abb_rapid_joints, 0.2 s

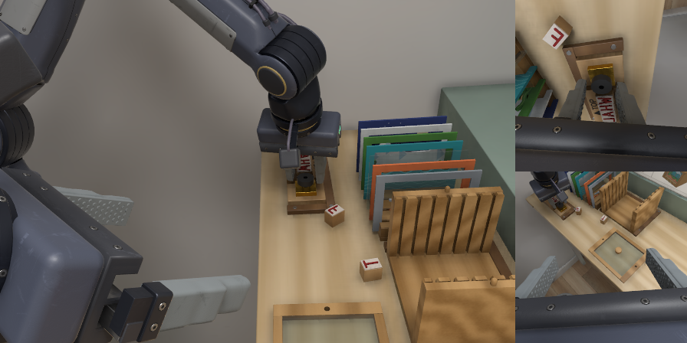R joints -25 -18 -16 125 17 38 125, 377 -138 269, 53 58 -62, 72 -69 -4, 110. L joints 4 37 15 97 -56 62 -65, 505 243 51, 9 30 -95, -96 29 0, 36. Torso joints 459. Camera 451 -374 488, -3 82 -57, 100 -2 -8
T_ROB_R: MoveAbsJ [-24.5,-17.9,-16.2,125.0,17.3,37.7,125.5], vmax, fine, tool0;
T_ROB_R: g_MoveTo 110.0;
T_ROB_L: MoveAbsJ [4.4,36.7,15.2,97.2,-55.8,61.7,-65.2], vmax, fine, tool0;
T_ROB_L: g_MoveTo 36.4;
Set_torso [459.3];

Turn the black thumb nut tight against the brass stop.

T_ROB_L: MoveAbsJ [3.5,35.4,14.0,96.8,-53.3,61.7,-55.8], vmax, fine, tool0;
T_ROB_L: g_MoveTo 0.4;
